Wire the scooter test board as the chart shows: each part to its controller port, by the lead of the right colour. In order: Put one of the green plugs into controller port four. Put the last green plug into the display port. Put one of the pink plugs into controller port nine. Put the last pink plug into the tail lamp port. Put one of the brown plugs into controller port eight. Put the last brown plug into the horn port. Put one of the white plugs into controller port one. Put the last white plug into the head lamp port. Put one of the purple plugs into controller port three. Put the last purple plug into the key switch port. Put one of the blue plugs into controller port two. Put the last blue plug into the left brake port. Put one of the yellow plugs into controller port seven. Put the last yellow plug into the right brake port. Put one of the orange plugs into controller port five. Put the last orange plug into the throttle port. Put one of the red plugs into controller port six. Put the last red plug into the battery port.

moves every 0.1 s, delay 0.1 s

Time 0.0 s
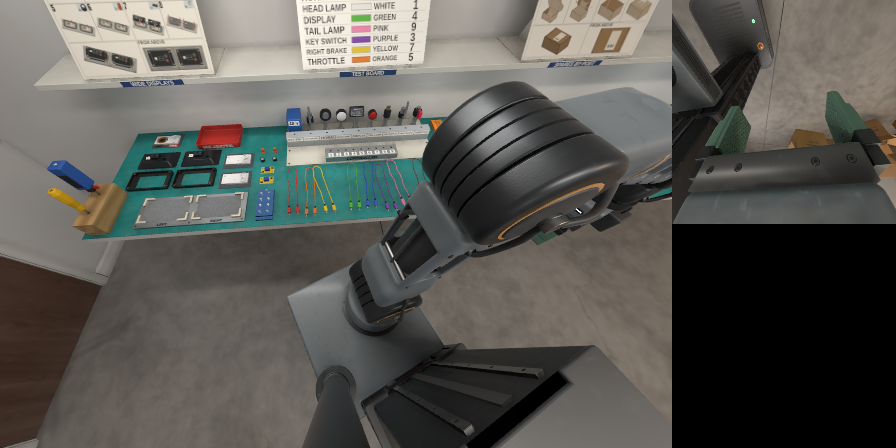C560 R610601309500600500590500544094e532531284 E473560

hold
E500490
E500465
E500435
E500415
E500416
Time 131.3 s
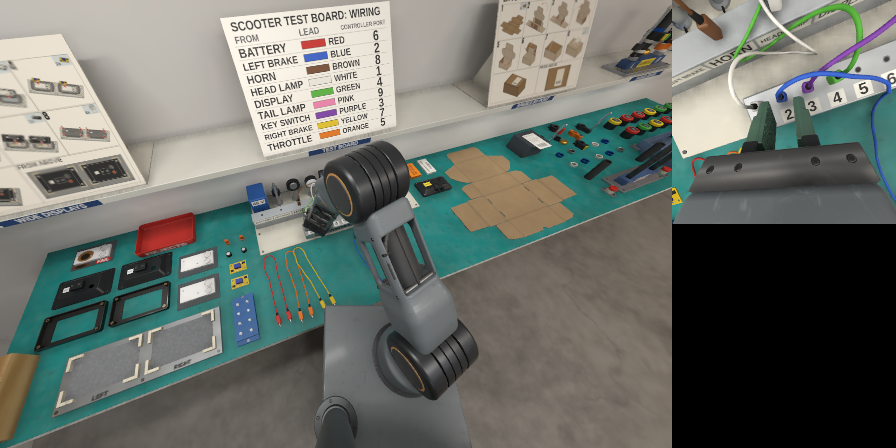C555 R482669374493582556599500512025e509555310 E500555

R514475482496521500500
R517478481496524500500
R520483480496526500500
R523489479495528501500
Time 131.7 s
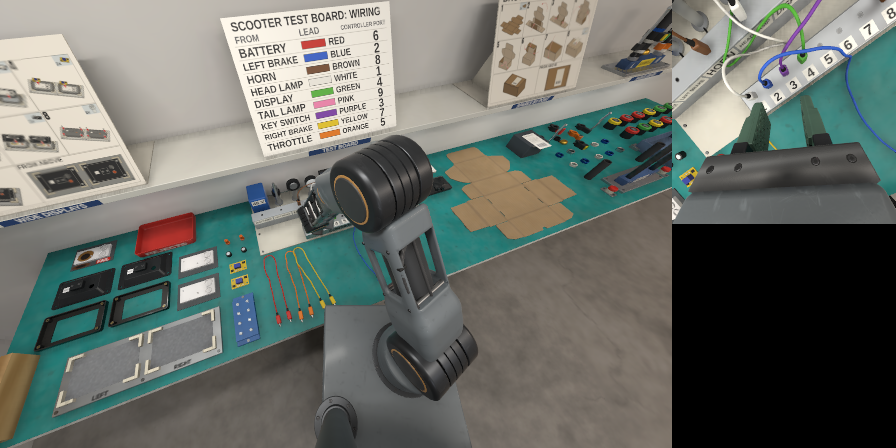C555 R488659367508585552599500483040e512547301 E500555

R525495480496528501500
R527500480496528502500
R529503480496528502500
R529505480497527502500
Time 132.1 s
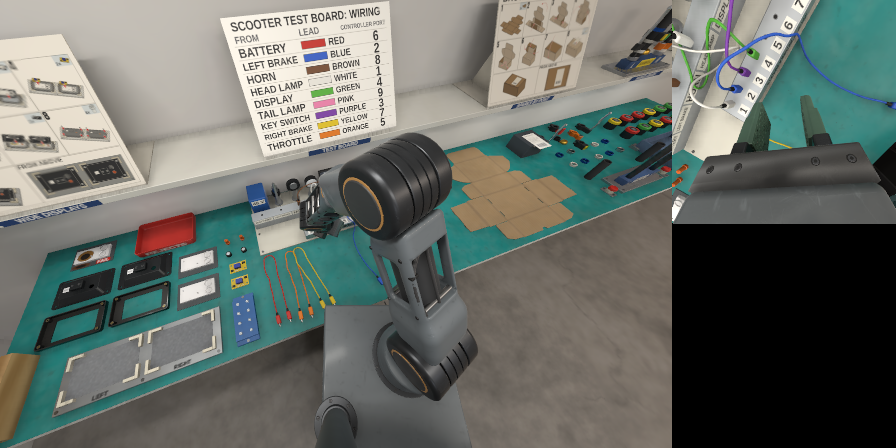C555 R498656358525588540585500447040e515544297 E500555

R529506480497527502500
R528506480497527503500
R528506480498527503500
R527506480498527503500
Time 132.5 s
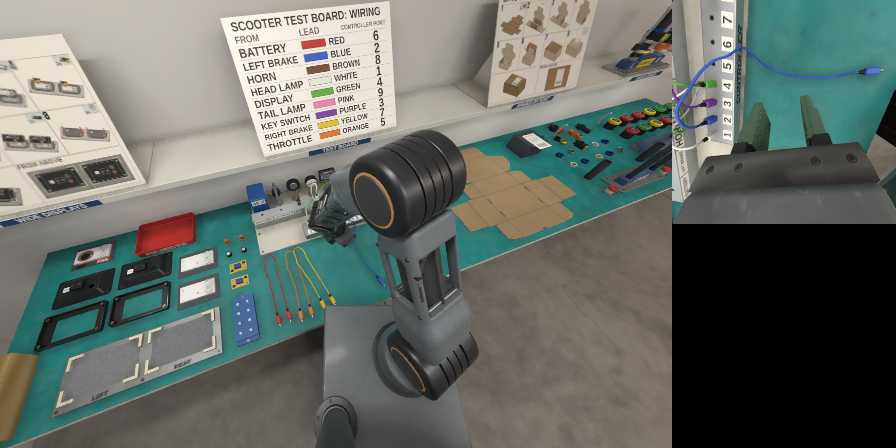C555 R510658349535591524557500418040e518543297 E500555

R527506480498527504500
R527506480499527504500
R527506480499528504500
R525508481499527504500
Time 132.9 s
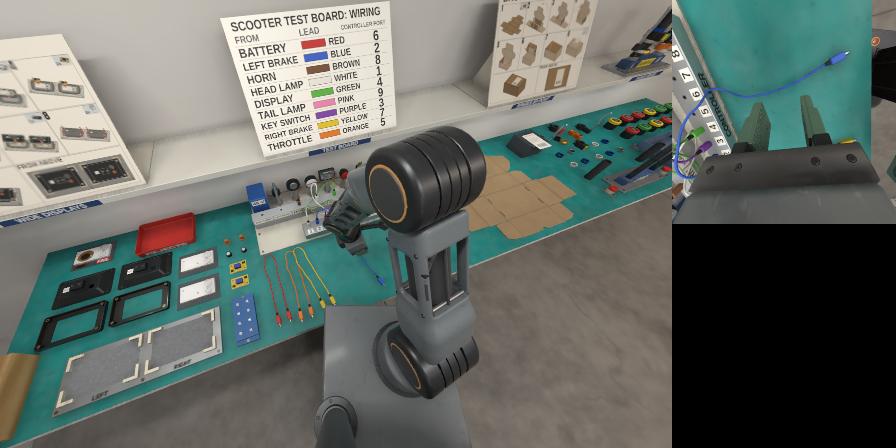C555 R521661341536593508522500402040e522542298 E500555

R522512484500527504500
R519516486500527503500
R515521488500527503500
R511525490501526504500
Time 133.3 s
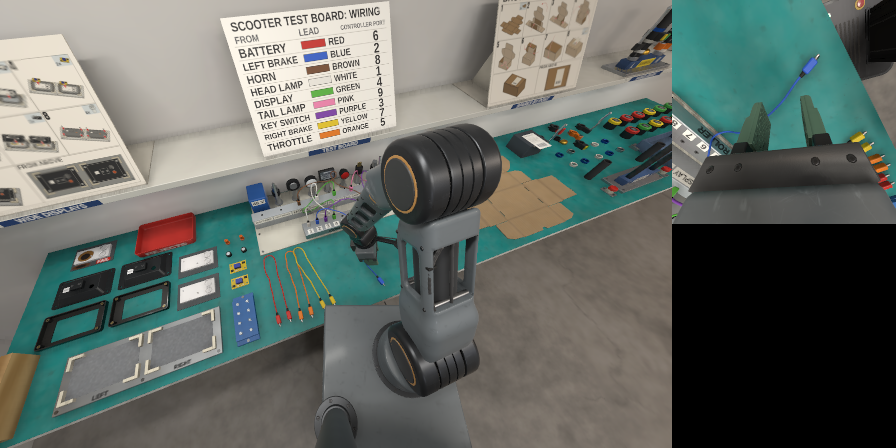C555 R530666334531595494482500402040e527543301 E500555

R508525492502524504500
R507521494502520503500
R505515496501514502500
R503509498500509501500
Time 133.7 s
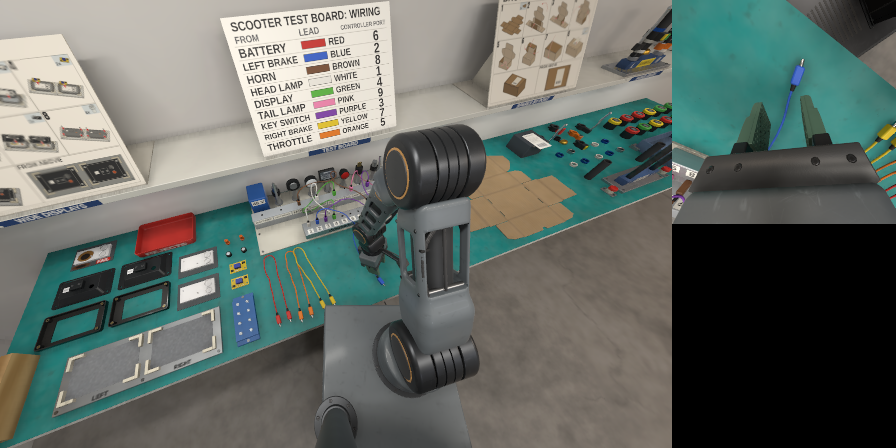C555 R534675330523596487449500414040e529547309 E500555

R501504500
hold
hold
hold
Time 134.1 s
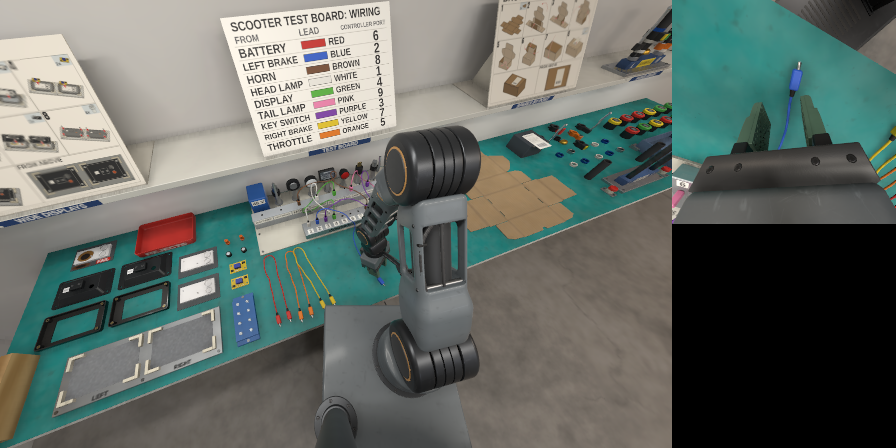C555 R535678330521597485443500418040e530549312 E500555

R500500500501497501500
R500500500502494502500
R500499499503489504500
R499499500504484506500
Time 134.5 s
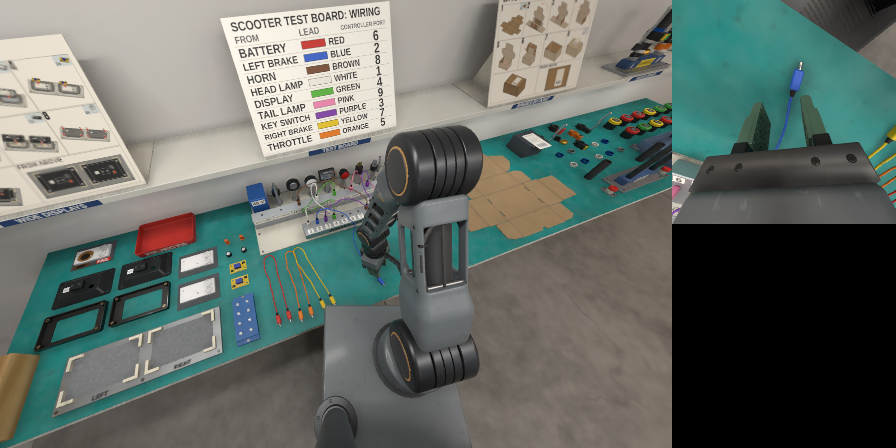C555 R535678330520597488447500415040e530549311 E500555

R499499499504479508500
R499499499503477510500
R499499499502477510500
R498499499502478510500
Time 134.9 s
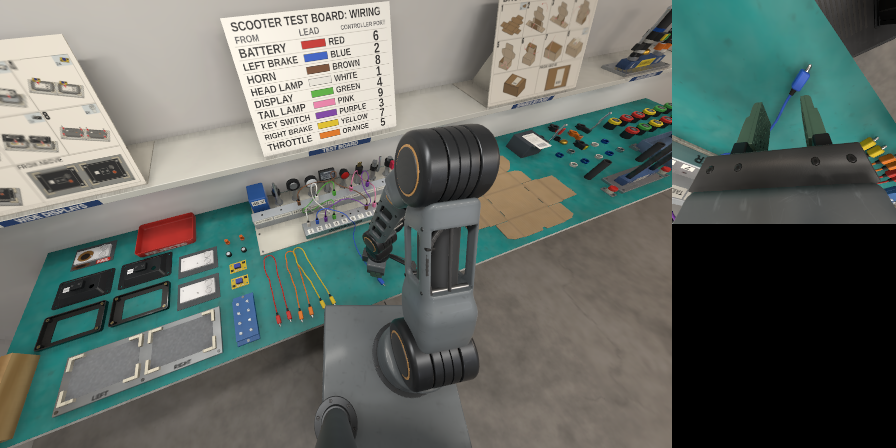C555 R534677329510599497475500403040e532546308 E500555

R498499498501479509500
R499499498500481509500
R499499499500481508500
R499499498499480509500
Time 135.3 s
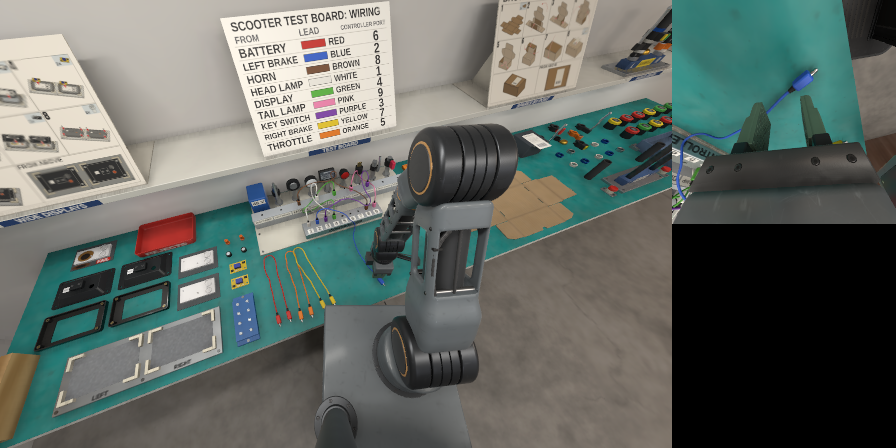C555 R533677329497600500503500400040e536545307 E500555

R498499497498477510500
R498499497497474511500
R498498497497474511500
R499498496495474511500
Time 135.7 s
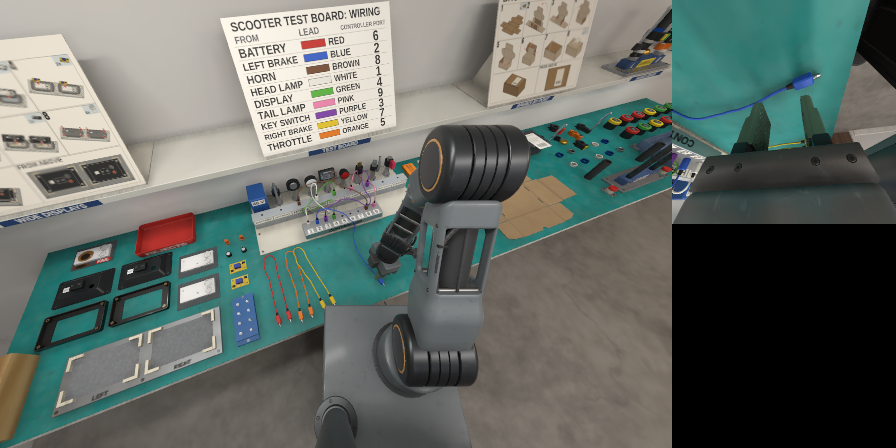C555 R533677328484599494536500407040e540546308 E500555

R499498495494474510500
R500499496493474509500
R500498495493475508500
R501498495492475508500
